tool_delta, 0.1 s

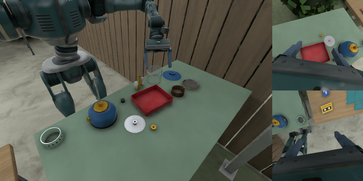R -552 116 230, 0 100 0, -76 0 -66, 110. L 109 321 566, 6 74 -66, -100 0 -9, 102. Base. Camera 570, 0 65 76, 100 0 0

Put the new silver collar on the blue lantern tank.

L534557495499500500500
